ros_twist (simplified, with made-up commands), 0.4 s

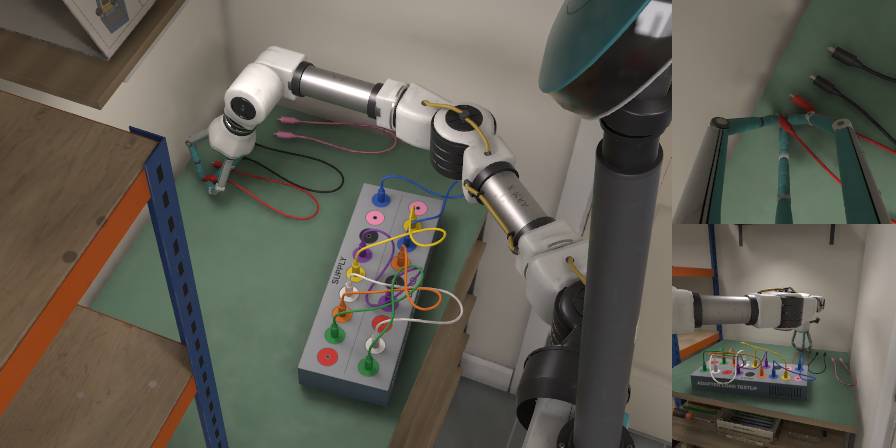R 806 -463 13, 39 0 -92, -92 0 -39, 12, tips 0 -14 197, 11 7 198, -9 5 197. Base. Camera 89 587 1486, 24 -56 -79, -92 -39 -1

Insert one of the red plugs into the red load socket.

twist: {linear: {x: 0.004, y: 0.000, z: 0.022}, angular: {x: 0.00, y: -0.20, z: 0.00}}
gripper: {position: 0.000}
thumb: {thumb_x: 0.000, thumb_y: 0.008, thumb_z: 0.001}
index: {index_x: -0.005, index_y: -0.003, index_z: 0.000}
middle: {middle_x: 0.007, middle_y: -0.002, middle_z: -0.001}
cmd_vel: {linear: {x: 0.000, y: 0.000}, angular: {z: 0.000}}
